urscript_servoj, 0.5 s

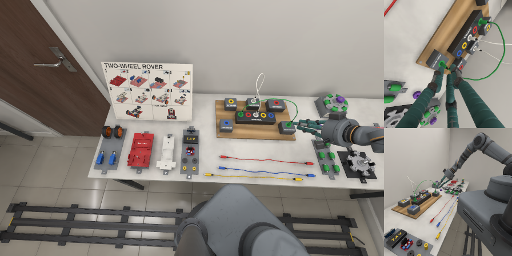R joints 72 -88 50 88 55 39 -85, 586 141 129, 24 59 -77, -66 68 32, 21. Torso joints 767. Base. Camera -17 215 781, 31 34 -89, 74 -68 0
servoj([1.2648, -1.5400, 0.8643, 1.5337, 0.9565, 0.6876, -1.4922])
rq_move(214)
set_torso([0.767])
set_base([0.000, 0.000, 0.0000])

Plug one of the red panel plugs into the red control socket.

servoj([1.1335, -1.4953, 0.7398, 1.6877, 0.7393, 0.9298, -1.3087])
set_base([0.000, 0.000, -0.0001])
